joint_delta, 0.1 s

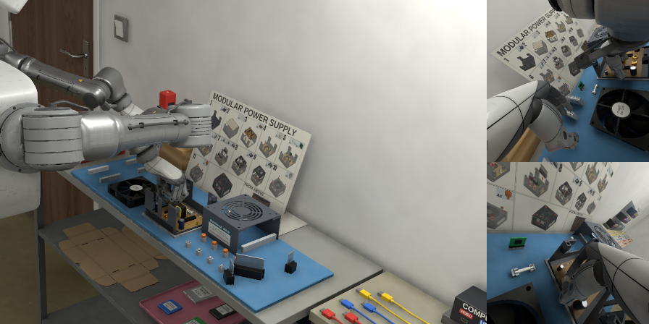R joints 83 9 -90 68 -120 97 -46, 595 57 32, 0 0 -100, 57 -82 0, 0, tips 18 41 122, 19 62 123, 7 48 68, -11 47 60. L joints 51 70 -64 115 62 -44 24, 635 259 109, 0 0 -100, -78 63 0, 44, tips 14 -21 134, 25 -81 135, 7 -81 136, -11 -43 71. Torso joints 782. Base. Camera -435 -1270 922, 64 65 -41, 74 -67 9

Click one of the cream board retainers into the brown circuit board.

R498499498498499498500501t502506498i502494498m500499501r500500500 L500500500500500500500501t500500500i500499500m500500500r500500499
